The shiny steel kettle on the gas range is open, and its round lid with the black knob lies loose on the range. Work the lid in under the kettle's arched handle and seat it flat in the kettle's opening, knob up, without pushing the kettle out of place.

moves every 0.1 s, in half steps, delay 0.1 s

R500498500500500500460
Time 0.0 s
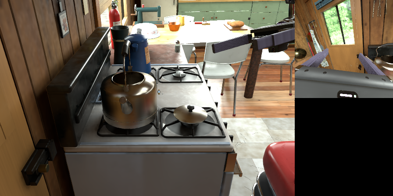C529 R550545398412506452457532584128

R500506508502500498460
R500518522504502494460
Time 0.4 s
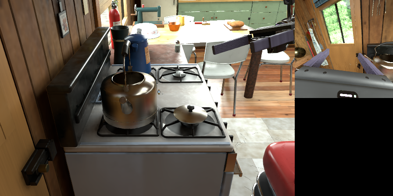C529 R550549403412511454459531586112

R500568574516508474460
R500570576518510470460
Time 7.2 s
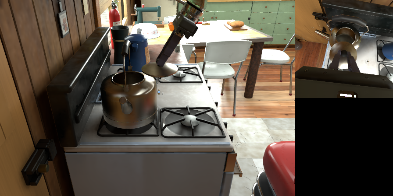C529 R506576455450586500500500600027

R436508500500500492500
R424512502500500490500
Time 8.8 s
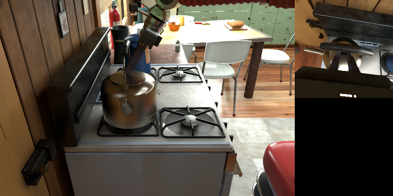C529 R479584455448586500500500600027

hold
R502506500500500498511
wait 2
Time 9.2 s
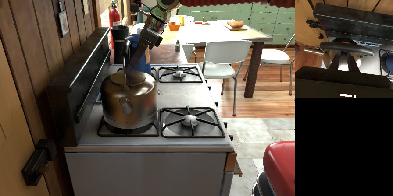C529 R479584455448586500500500600027

hold
hold
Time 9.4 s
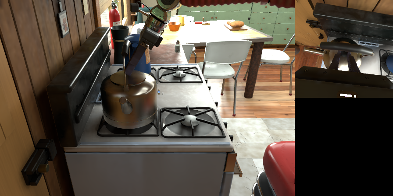C529 R480585455449586500500500600037

hold
R502494500500500500512
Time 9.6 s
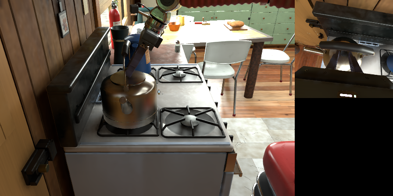C529 R480585455449586500500500600038

R514484500
R530468500
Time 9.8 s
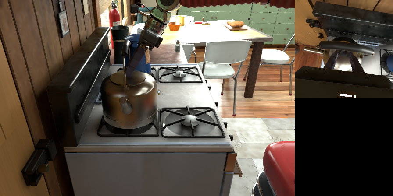C529 R480584455449586500500500600050

R556448500
R576436500500500498530
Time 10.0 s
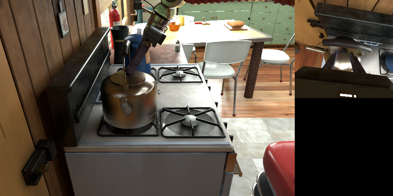C529 R485580455449586500500500600050

R590430500
R590438500
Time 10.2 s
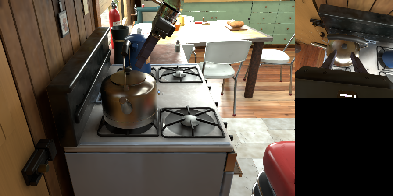C529 R494573455449586500500500600068

R576450500
R554466500
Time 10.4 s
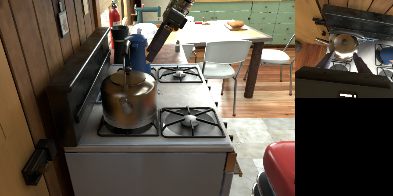C529 R502568455449586500500500600080

R528482500
hold
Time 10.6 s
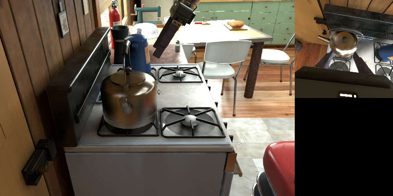C529 R506566455449586500500500600080

hold
R500498500500500500500
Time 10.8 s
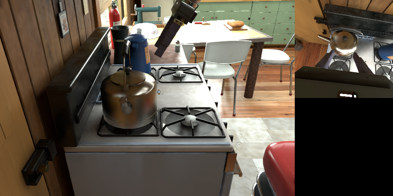C529 R506566455449586500500500600080

hold
hold
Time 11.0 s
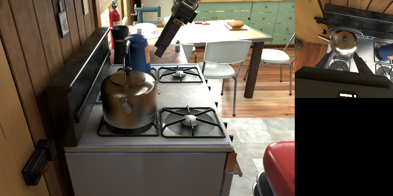C529 R506566455449586500500500600080

hold
hold
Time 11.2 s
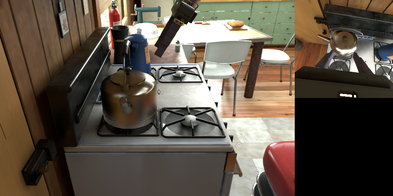C529 R506566455449586500500500600080

hold
hold
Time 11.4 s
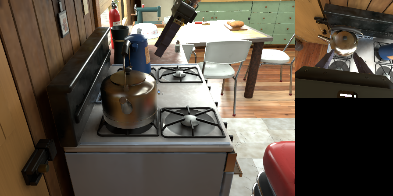C529 R506566455449586500500500600080

hold
hold
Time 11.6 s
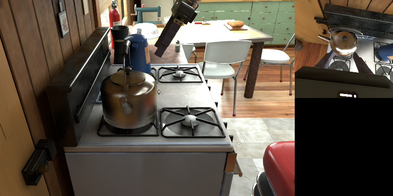C529 R506566455449586500500500600080

hold
hold
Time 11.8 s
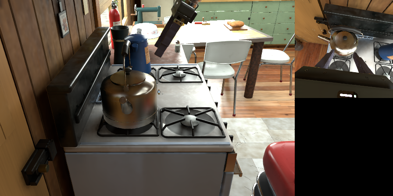C529 R506566455449586500500500600080

done
